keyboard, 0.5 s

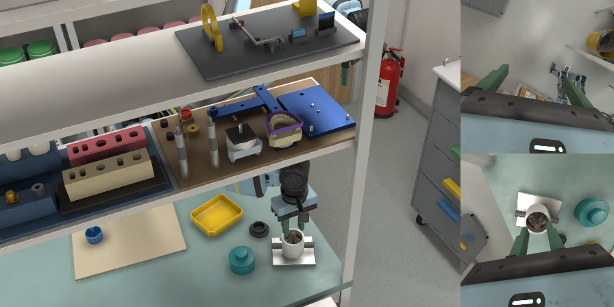R 94 1055 929, -1 100 1, -92 0 -39, 35. L 373 996 1579, 0 100 0, -72 0 -69, 110. Base. Camera 1161, -5 64 76, 100 7 0

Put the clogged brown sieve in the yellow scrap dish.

R> f17
